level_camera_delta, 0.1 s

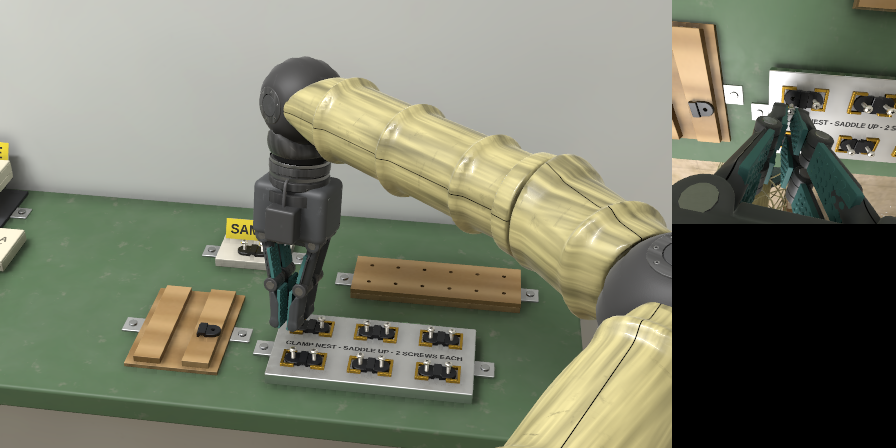R -46 674 890, -6 98 -17, 93 0 -36, 7. Camera 1533, 0 54 84, 100 0 0

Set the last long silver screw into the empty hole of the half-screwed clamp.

R501500501500500502498
